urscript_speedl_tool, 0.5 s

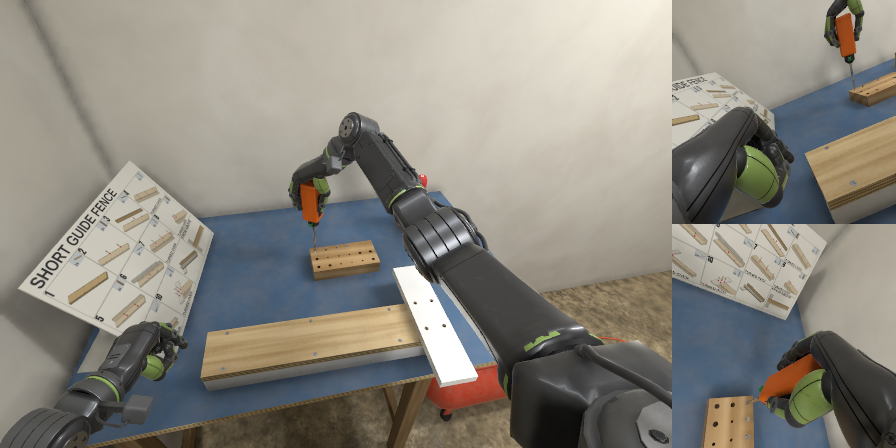R -62 444 619, -2 100 0, -95 -2 30, 35, tips 15 22 124, 21 71 125, 4 71 125, -12 70 121, -28 67 110. L -285 539 310, 28 83 48, 16 46 -88, 0, tips 21 -44 80, 17 -48 124, 6 -44 75, -10 -40 66, -22 -38 59. Base. Camera 1447, 0 63 78, 100 0 0

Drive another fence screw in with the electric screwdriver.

speedl(in_tool([0.002, -0.001, 0.018, 0.00, 0.00, 0.00]), a=5) # right
rq_move(203) # right
set_thumb([0.000, 0.000, 0.000]) # right
set_index([0.000, 0.000, 0.000]) # right
set_middle([0.000, 0.000, 0.000]) # right
set_ring([0.000, 0.000, 0.000]) # right
set_little([0.000, 0.000, 0.000]) # right
speedl(in_tool([0.000, 0.001, -0.001, 0.00, 0.00, 0.00]), a=5) # left
rq_move(255) # left
set_thumb([0.000, 0.000, 0.000]) # left
set_index([0.000, 0.000, 0.000]) # left
set_middle([0.000, 0.000, 0.000]) # left
set_ring([0.000, 0.000, 0.000]) # left
set_little([0.000, 0.000, 0.000]) # left
set_base([0.000, 0.000, 0.000])
